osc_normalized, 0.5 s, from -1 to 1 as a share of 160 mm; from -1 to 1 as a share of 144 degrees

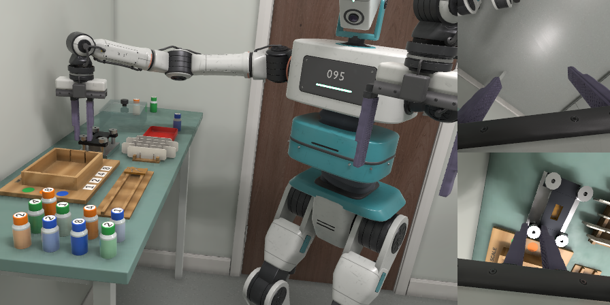R 523 -562 62, 0 0 -100, -77 64 0, 23. L 445 294 229, 0 0 -100, 0 100 0, 128. Base. Camera 1091 481 457, -71 -61 -34, -67 74 9

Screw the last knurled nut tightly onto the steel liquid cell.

[0.002, 0.000, -0.001, 0.000, 0.000, -0.179, 0.48, 0.000, 0.000, 0.000, 0.000, 0.000, 0.000, -1.00, 0.000, 0.000, 0.000]
